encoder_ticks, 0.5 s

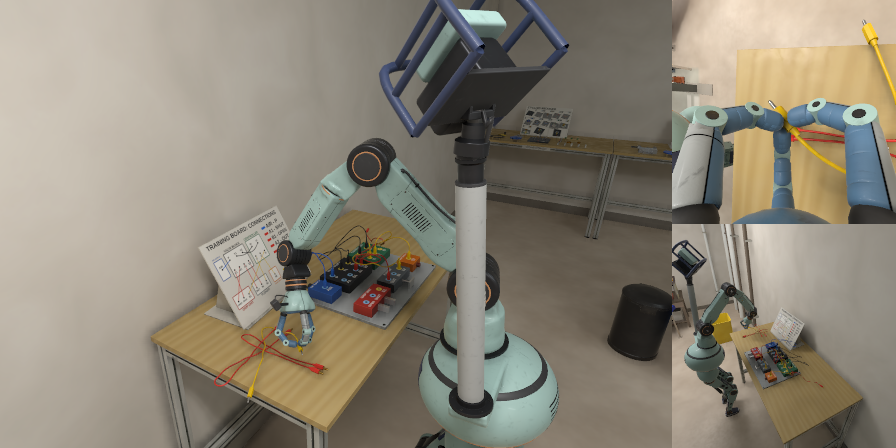R joints -12 32 110 36 54 15, 356 209 922, -35 43 -83, 77 -37 -52, 9, tips 0 -10 129, 13 5 132, -13 5 132. Torso joints 290. Base. Camera -203 926 1661, 48 -78 -39, -85 -53 0
1909,2411,3299,2456,2664,2215,9,0,-10,129,13,5,132,-13,5,132,290,0,0,2048

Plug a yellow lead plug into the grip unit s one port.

2126,2292,3449,2527,2621,1639,0,0,-8,129,-1,2,123,1,1,122,290,0,0,2048
